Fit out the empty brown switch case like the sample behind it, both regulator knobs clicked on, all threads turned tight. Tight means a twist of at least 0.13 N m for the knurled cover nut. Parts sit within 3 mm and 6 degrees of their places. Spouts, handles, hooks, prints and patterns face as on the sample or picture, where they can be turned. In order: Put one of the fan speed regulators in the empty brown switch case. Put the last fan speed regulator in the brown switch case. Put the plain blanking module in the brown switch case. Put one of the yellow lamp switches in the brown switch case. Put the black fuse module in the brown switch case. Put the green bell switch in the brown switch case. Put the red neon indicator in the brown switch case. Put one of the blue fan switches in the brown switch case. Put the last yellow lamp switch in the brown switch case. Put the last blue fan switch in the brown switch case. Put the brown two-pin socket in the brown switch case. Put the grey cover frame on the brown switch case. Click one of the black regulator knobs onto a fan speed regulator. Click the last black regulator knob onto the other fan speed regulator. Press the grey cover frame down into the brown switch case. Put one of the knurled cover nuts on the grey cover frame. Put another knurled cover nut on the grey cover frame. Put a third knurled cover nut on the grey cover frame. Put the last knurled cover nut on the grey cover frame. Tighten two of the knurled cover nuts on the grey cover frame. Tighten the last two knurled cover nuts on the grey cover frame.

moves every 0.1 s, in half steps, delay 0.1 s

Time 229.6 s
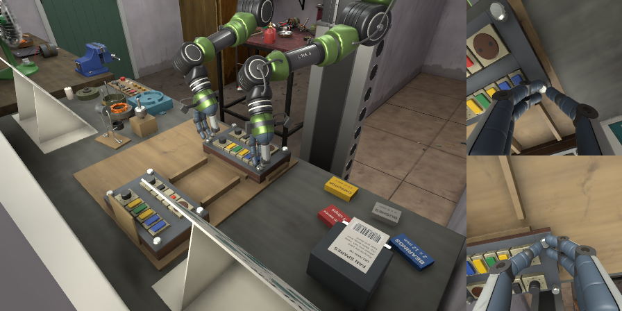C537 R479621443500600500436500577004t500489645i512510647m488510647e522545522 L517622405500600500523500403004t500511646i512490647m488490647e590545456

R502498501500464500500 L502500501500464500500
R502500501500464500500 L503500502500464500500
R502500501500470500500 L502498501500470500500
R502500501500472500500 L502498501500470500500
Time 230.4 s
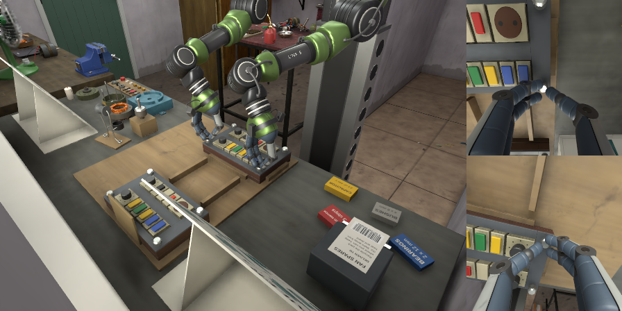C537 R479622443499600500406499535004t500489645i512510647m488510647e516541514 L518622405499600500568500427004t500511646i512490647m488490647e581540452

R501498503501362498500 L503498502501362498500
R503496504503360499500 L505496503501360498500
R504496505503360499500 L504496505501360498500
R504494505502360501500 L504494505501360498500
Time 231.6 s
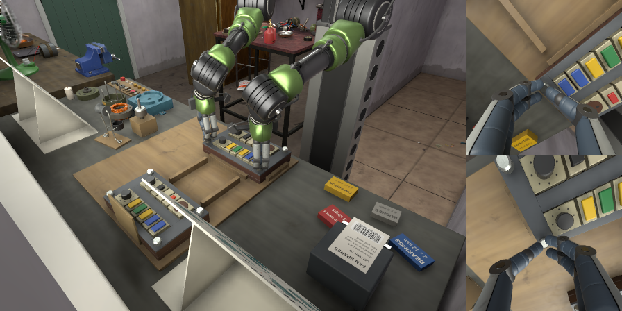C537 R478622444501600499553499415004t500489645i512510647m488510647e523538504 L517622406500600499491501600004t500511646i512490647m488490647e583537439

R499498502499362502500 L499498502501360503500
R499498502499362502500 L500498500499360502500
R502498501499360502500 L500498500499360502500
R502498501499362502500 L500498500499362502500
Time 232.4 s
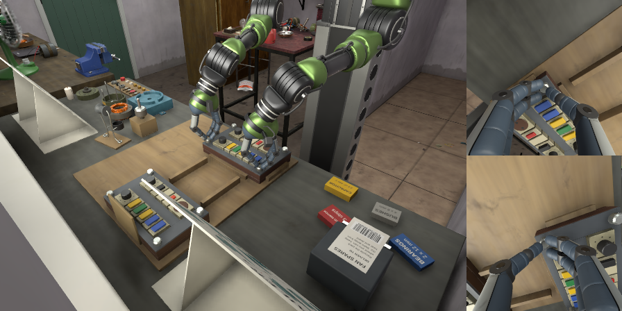C537 R479622443501600501582499557004t500489645i512510647m488510647e533549528 L517622405501600501401501485004t500511646i512490647m488490647e603548457

R499514502497496501500 L499514502499496502500
R501512503500548500500 L503512504498548499500
R501506503500588500500 L503506504498588499500
R501506503500616500500 L503504504500616500500
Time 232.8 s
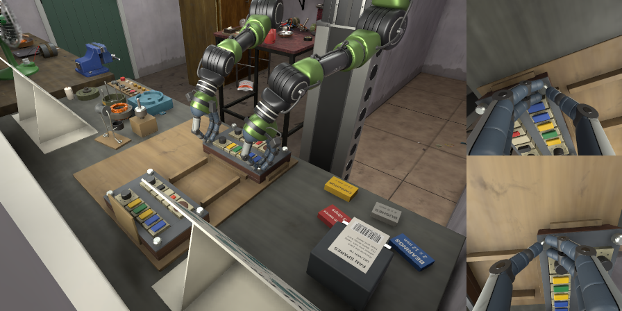C537 R478623443501600500573500568004t500489645i512510646m488510647e533549529 L516623405500600500404500472004t500511646i512490647m488490647e603549457

R501504503501630503500 L503504504502630501500
R500504504501638503500 L503504504502638501500
R500504504501642503500m500501500 L503504504502642501500
R500504504502644501500t500500501i500502501 L503504504502644501500
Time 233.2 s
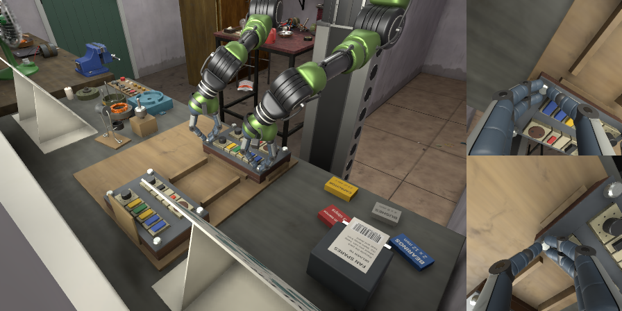C537 R478623444501600500600499504004t500488645i512509646m488510646e531546520 L516623406501600499409501541004t500512646i512490647m488491646e598546451

R501504503502644501500 L503504504503644502500
R501504503503642502500i500503501 L505504503504642500500m500498501
R501504503503642502500 L505504503503642499500
R503504504504642500500 L506502501503642499500t500499499
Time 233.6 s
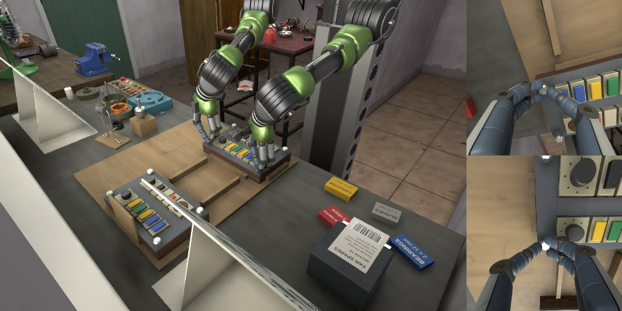C537 R479623444501600499570498428004t500488646i512509646m488510646e524539506 L517623406500600498470501595004t500512646i512490647m488491646e586539441

R503502504503642499500t500501500m500501501 L506502501501642498500
R503502504503642499500i500504502 L506502501502642497500
R503502502503642499500 L506502501502642497500t500498500i500499500m500498501
R503502502503642499500 L506502501502642497500
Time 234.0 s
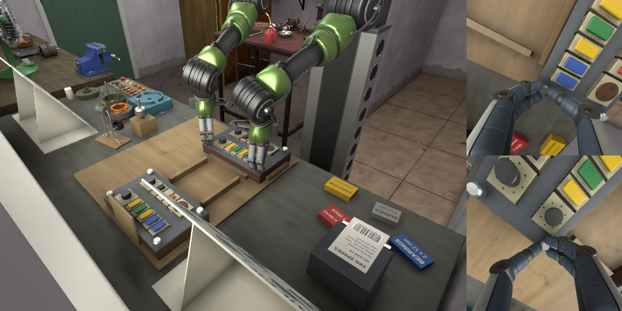C537 R479623444500600499494499400005t500488646i512509646m488511647e515530496 L517624406499600499550502586005t500512645i512490647m488490647e573530436

R503502502503642499500i500503501 L505502498501642498500t500497500
R504502500501642498500t500502499 L505502498501642498500i500499500
R504502500501642498500i500499499 L505502498499642497500
R503502499501642498500i500497499 L504502497498642499500m500501500
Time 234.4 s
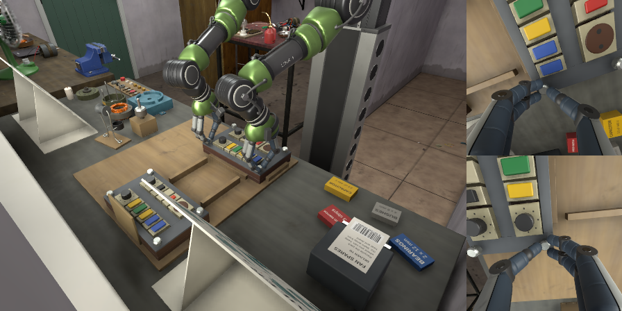C537 R479623444499600500422499437008t500488646i512513648m488511647e509529497 L517624406499600500598501521006t500512645i512489646m488488647e568528440

R503502499501642498500t500502500m500499500 L502502497498642499500m500501499
R503502499500642500500 L501502498498642499500i500501500
R501502498500642500500 L501502498498642499500m500502499
R501502498500642500500m500499499 L501502498498642499500
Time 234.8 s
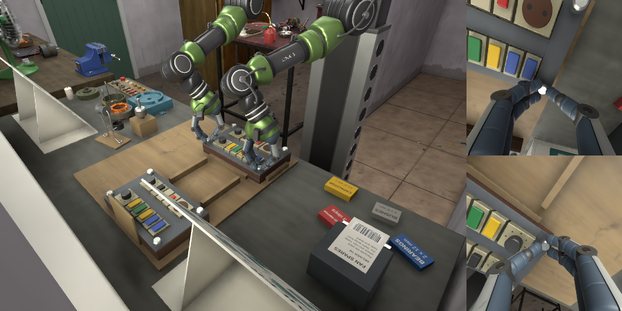C537 R479623443499600500401499516006t500488646i512511647m488511647e513538509 L517623405499600500581501441006t500511645i512489647m488488647e577537449

R500502500498642499500t500502499i500498499m500498499 L500502500498642499500
R500504500498642499500 L500502500498642499500i500502499m500502499
R500504500498642499500 L499502502497640501500m500503499
R500502500498634499500t500502500m500498499 L501502503497634501500t500499500i500503499
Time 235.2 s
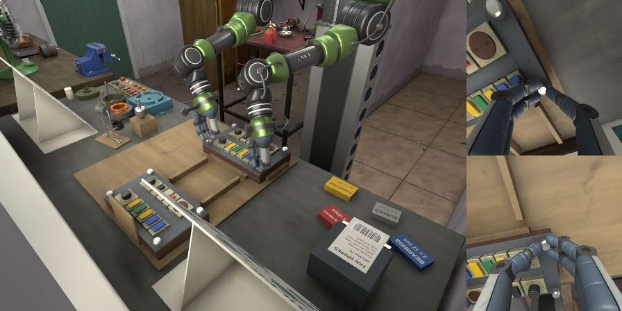C537 R479623443500600501446499584006t500489645i512511647m488511647e522545522 L517623405500600501511501401005t500511645i512488647m488488647e591545456

R499502502499626502500i500498500 L501502503499626502500
R500502500499596502500 L502502501499598502500
R500502500499558502500m500497499 L500502500499558502500i500502500
hold
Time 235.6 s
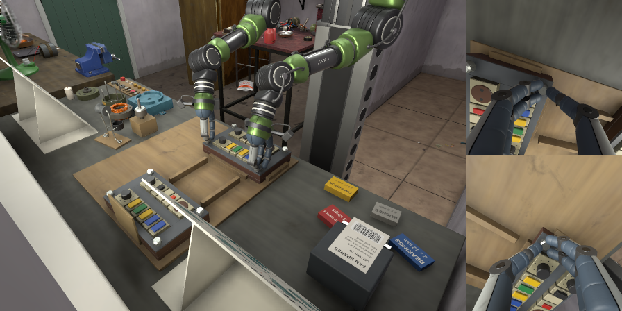C537 R479623443500600501516499599005t500489646i512511647m488511647e530548529 L517623405500600501441501419005t500511646i512490646m488489647e601548459

Ri500497499
hold
hold
R502494501500500500500 L502494501m500503500
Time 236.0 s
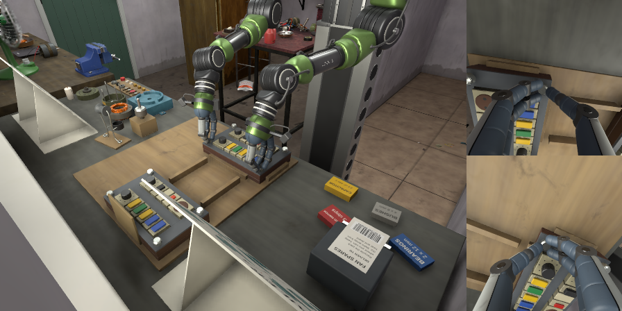C537 R479623443500600500526500596005t500489646i512511647m488511647e531549529 L516623405500600500433500426004t500511646i512489647m488489647e602549459

R502488501500494500500 L503488502500494500500
R503488502500460500500m500497499 L504488500500460500500
R503490502500422500500t500500499i500498499 L504490500500422500500m500502499
R503494502500388500500t500499500 L504494500500388500500t500501500i500499500
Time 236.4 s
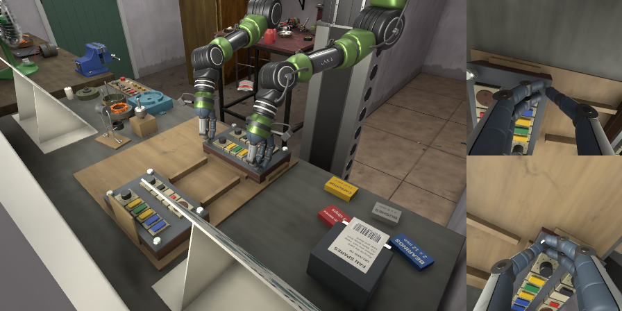C537 R479622443500600500514500599003t500490645i512510647m488509646e531549530 L517622405500600500443500418002t500510645i512491646m488490647e602549459

R503496502500372500500i500500499m500499500 L503496499500370500500
R502498501498362499500i500501501m500501501 L503500499498362499500m500499500
R503498499498360499500i500502501m500502501 L501498498498360499500
R502498501499360497500 L503498499499360497500
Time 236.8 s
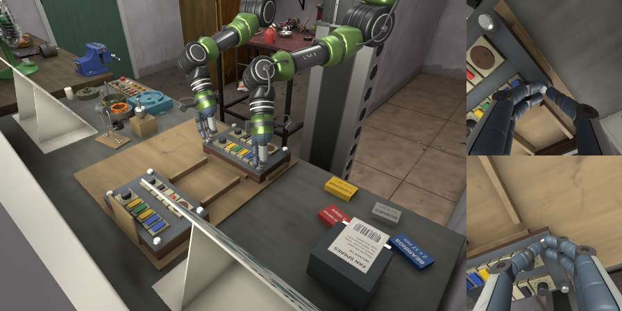C537 R479622443499600501443499582003t500489645i512509646m488509646e524546524 L517622405499600501515501401003t500511645i512490647m488491646e594546457

R505498503501360498500 L503498502501360498500m500499500
R504496505501360498500 L504496505501360498500
R504496505501360498500 L504496505501360498500
R503496504501360498500 L504496505501360498500
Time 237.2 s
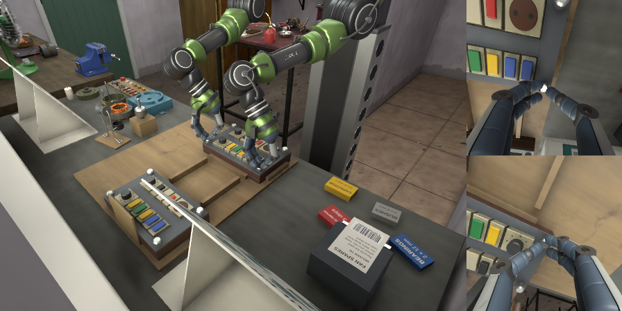C537 R479622443499600500401499513004t500489645i512510647m488510647e515539512 L517622405499600500583501444004t500511646i512490646m488490646e579539451

R503496504501360498500 L505498503501360498500
R503496504500360500500 L504498505501360498500
R503496504502360501500 L504496505503360499500
R502498505502360501500 L504496505503360499500
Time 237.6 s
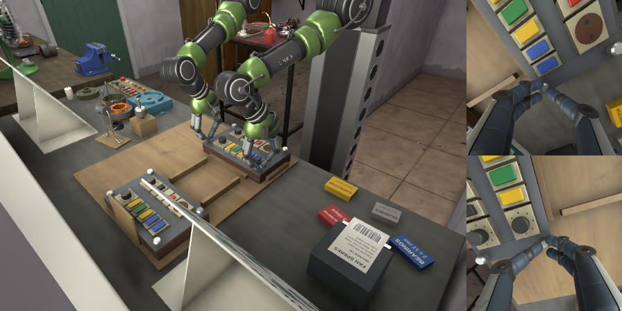C537 R479622444500600499424499435004t500489645i512510647m488510647e510531500 L517622406500600499597501524004t500511646i512490646m488490646e570530442

R503496504502360501500 L504496505502360501500
R503498504502360501500 L503496504500360500500
R501498503502360501500 L503496504500360500500
R498498503502360501500 L501496503502360501500
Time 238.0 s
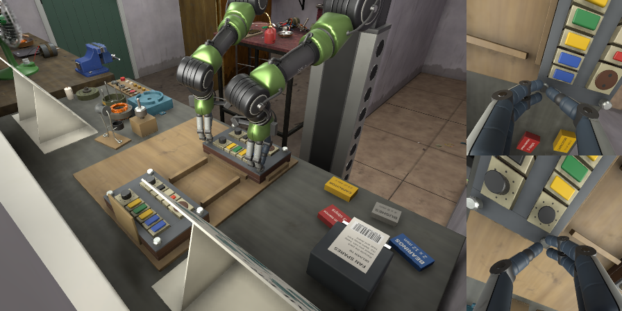C537 R479622444500600499497499400004t500489645i512510647m488510647e515531497 L517622406500600499547501588004t500511646i512490646m488490646e573531437

R498498503502360501500 L500498504502360501500
R501498503502360501500 L500498504502360501500
R499498502499360502500 L500498504502360501500
R499498502499360502500 L499498502502360501500
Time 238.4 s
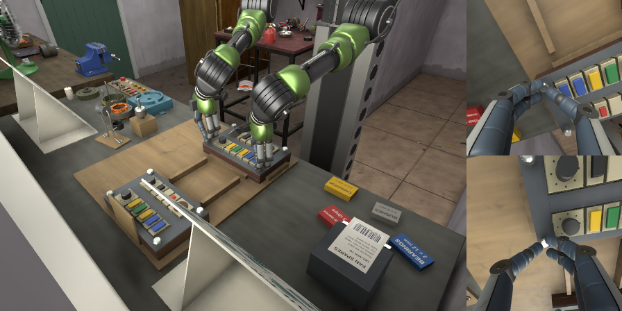C537 R478622444501600500572499431004t500489645i512510647m488510647e524539505 L517622406501600499466501594004t500511646i512490646m488490646e585539441

R499498502499360502500 L499498502501360503500
R502498501499360502500 L500498500499360502500
R502498501499362502500 L500500500499362502500
R500498500497368501500 L500498500499368502500
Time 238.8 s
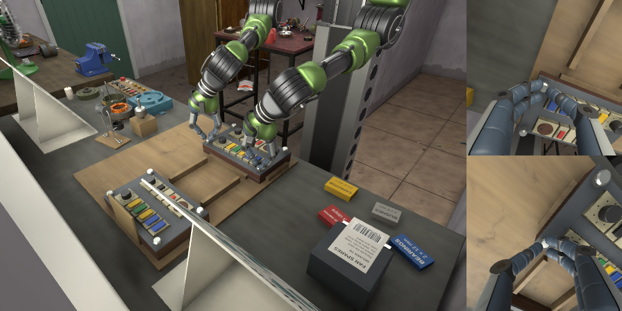C537 R478622444501600501600499507004t500489645i512510647m488510647e531546519 L517622406501600500408501538004t500511646i512490646m488490646e597546450

R501498498497376501500 L500500500497376501500
R499500497497394501500 L498502499497394501500
R500508500497432501500 L497508501499432502500
R499514502497478501500 L499514502499478502500
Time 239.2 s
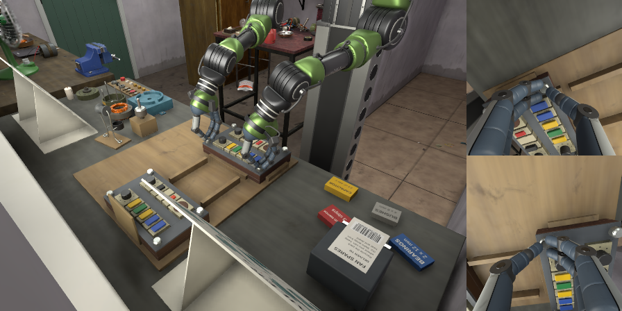C537 R479622443500600501571499570004t500489645i512510647m488510647e533549529 L517622405501600500405501469004t500511646i512490646m488490646e603549457

R501514503500534500500 L503512504500534500500
R501508503500576500500 L503506504500576500500
R501504503500608500500 L503504504500608500500
R500504504502628501500 L501504503500628500500
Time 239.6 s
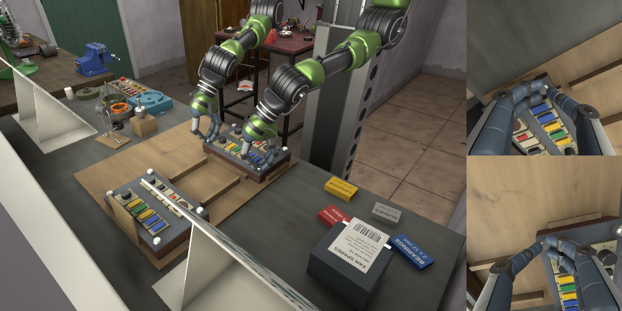C537 R478623443501600500584499555004t500489645i512510646m488510647e533548528 L517623405501600500401501488005t500512646i512490646m488490646e603548457

R500504504501638503500 L503504504502638501500m500499501
R500504504501642503500 L503502504502642501500
R501504503501642503500 L504502505503642502500t500498500
R501504503502644501500 L504502505503642502500
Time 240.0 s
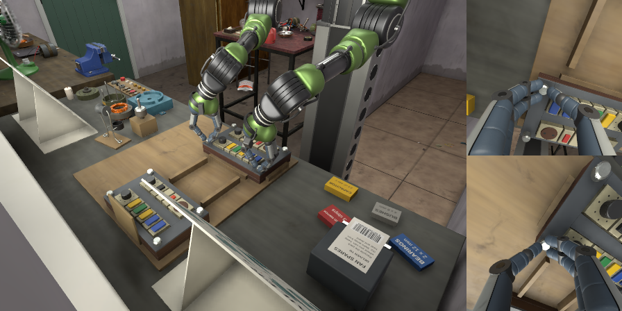C537 R478623444501600499598499479005t500488645i512510646m488510647e530546518 L517624406501600498422502563005t500513646i512490646m488490646e596545449

R503504504503644502500 L505502503504642500500
R503502504504642500500i500501501 L505502503503642499500
R503502504504642500500 L505502503503642499500t500497499
R503502504503642499500i500502501 L505502503503642499500i500501500
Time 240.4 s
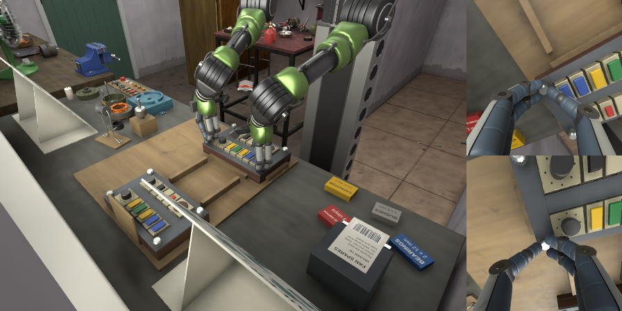C537 R479624444500600499550499413005t500488646i512509646m488510647e523538504 L517624406499600498494502600006t500513646i512489647m488490647e583538439

R503502504503642499500 L506500501502642497500
R503502504503642499500 L504500500502642497500
R503502504503642499500t500502500 L504500500501642498500t500496498
R504502505503642499500 L504500500501642498500
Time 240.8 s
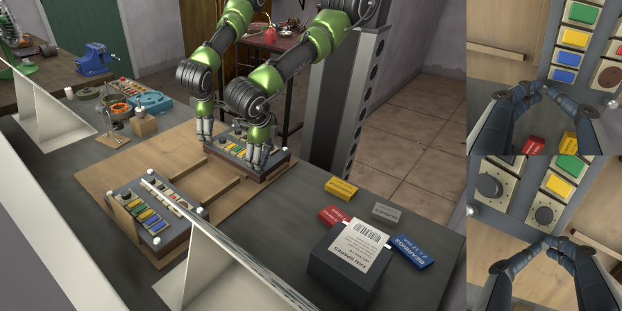C537 R479624444500600499469499405006t500487646i512510646m488510647e513529494 L517624406499600499570501571006t500513646i512489647m488490647e570528435

R505502503503642499500i500502501 L504500500501642498500t500495498
R503502502501642498500t500503499i500502501 L504500500499642497500t500495499
R503502502501642498500 L504502500499642497500m500499500
R503502502501642498500t500503499 L503502499499642497500i500502500
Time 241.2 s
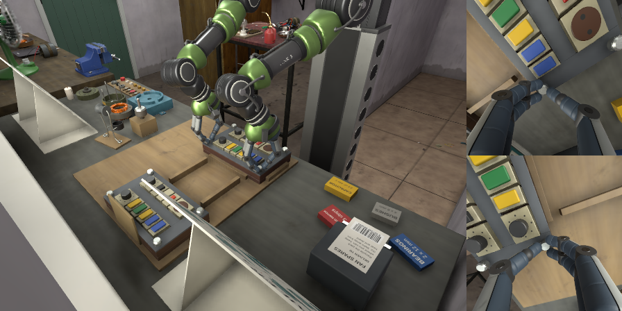C537 R479624443499600500409499459006t500488646i512511647m488510647e509530499 L517624405499600500600501496006t500512645i512489647m488490647e569529441

R502502501501642498500 L502502501499642497500t500495499
R502502501498642499500 L503502502498644499500m500501500
R502502501498642499500 L503502502498644499500i500504499m500501500
R502502501498642499500t500503500 L501504503498642499500i500505499
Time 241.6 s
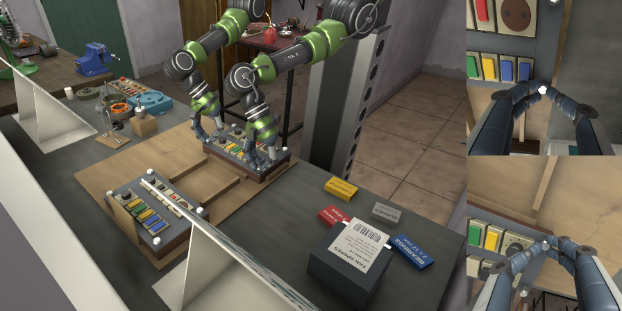C537 R479624443499600500408499540006t500488645i512511647m488511647e514539512 L517624405499600501564501423005t500511646i512487648m488489647e579539451

R500502500498642499500 L501504503498642499500
R499504502498642499500i500499499 L501504503498642499500t500497499i500505498
R499504502500636500500t500503499m500499499 L503504504497636501500i500505498
R498504503500628500500 L503504504499628502500i500506497
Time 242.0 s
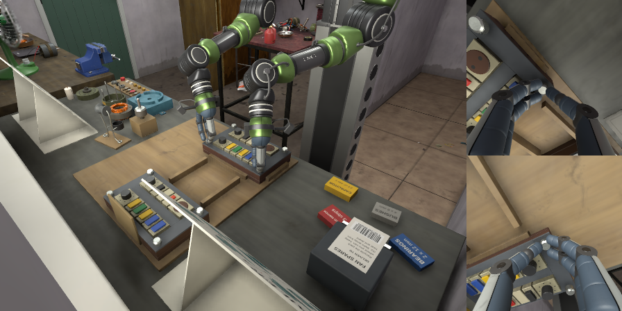C537 R479624443500600501468499595006t500489646i512511647m488511647e524546524 L517624405500600501486501401005t500511646i512488648m488489647e593546457

R501504503499608502500 L503504504499608502500m500501499
R501502503497570501500i500499500 L502502501499568502500
Rm500498500 Lt500497498
Ri500498500 L502502501500510500500
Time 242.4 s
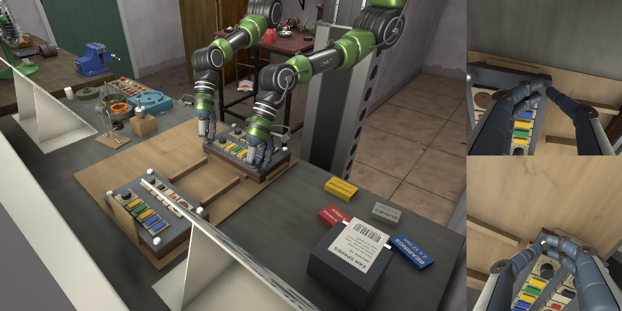C537 R479623443500600500524500597005t500489646i512511647m488511646e531549529 L516624405500600500435500424004t500511646i512490646m488490646e602548459

Rt500502499
hold
Lm500501500
R503496504i500498499m500497499 L503496502i500504499
R503488504502498501500 L503488502500498500500t500498500
